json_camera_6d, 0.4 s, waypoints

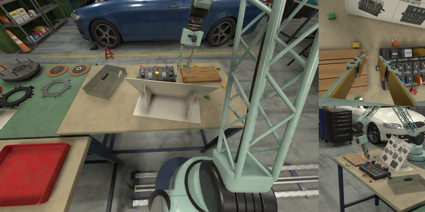R 175 -278 794, -12 76 63, -99 -17 2, 42. Camera 583, 0 -58 -82
{"arm": {"position": [0.175, -0.278, 0.794], "rotation": [-0.124, 0.622, -0.773, -0.985, -0.171, 0.020], "gripper": 0.042}}

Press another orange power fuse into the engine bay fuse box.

{"arm": {"position": [0.196, -0.258, 0.806], "rotation": [0.109, 0.688, -0.718, -0.994, 0.091, -0.064], "gripper": 0.042}}
